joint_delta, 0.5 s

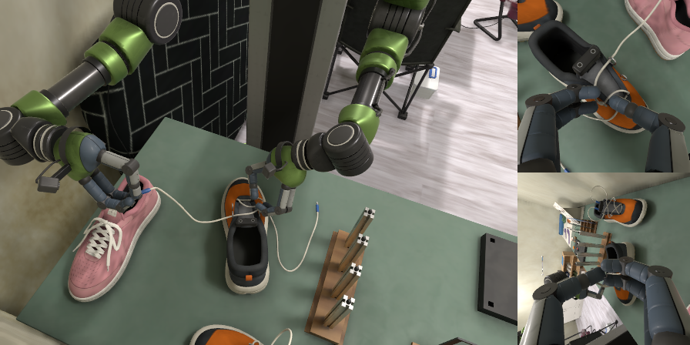R joints 21 14 73 98 -109 72, 556 -166 255, 23 84 -49, 22 -54 -81, 0, tips 0 -7 130, 12 5 130, -12 7 131. L joints -11 -10 98 55 -84 42, 439 14 112, 44 -43 -79, -65 -76 5, 12, tips 0 16 129, 12 -13 130, -12 -14 131. Torso joints 773. Base. Camera 810 71 790, -55 -8 -83, -22 98 4

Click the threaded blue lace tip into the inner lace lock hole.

R496463596521533561500t500501499i500500500m500498499 L498492575506466563504t500501500i500497501m500499500 B500500500
